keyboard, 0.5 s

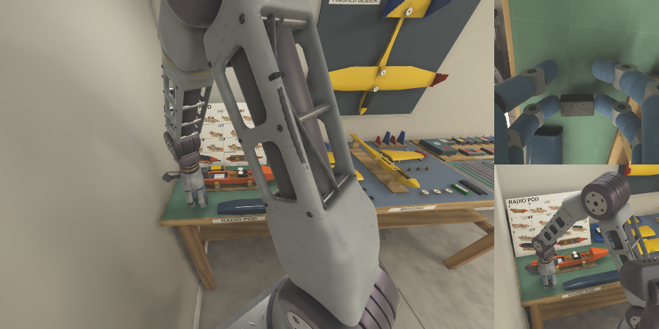R -181 480 410, 0 100 1, -20 -1 98, 27, tips 19 -22 147, 18 22 147, -18 23 147, -18 -23 148. Base. Head -30 38. Camera 1368, 0 61 79, 100 0 0

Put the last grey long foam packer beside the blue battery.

> d35 r78 w37 k5 e3 j23 middle 0 -1 -1 ring 0 1 -1
